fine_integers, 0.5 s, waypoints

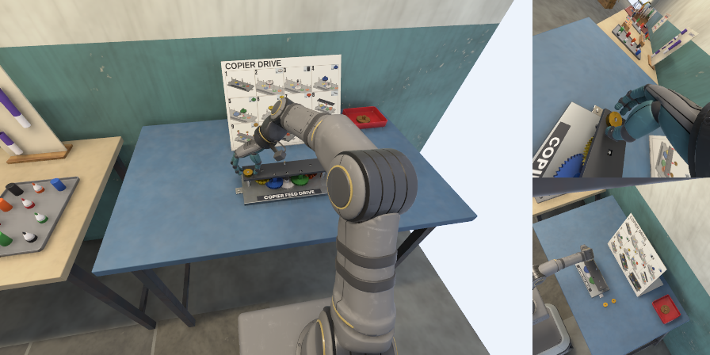R 517 121 77, 0 -1 -100, 27 96 -1, 32, tips 13 17 105, 20 62 105, 5 62 105. Base. Head -9 47. Camera 19 146 573, 68 -11 -73, -16 -99 0
51665,12050,7684,4243,31095,-141,3212,1276,1704,10474,2032,6170,10521,527,6183,10544,0,0,0,-1609,8140

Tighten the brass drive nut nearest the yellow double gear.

51690,12052,7467,-9149,30027,20,3195,1277,1678,10475,2029,6123,10516,524,6190,10540,-8,2,0,-1611,8139
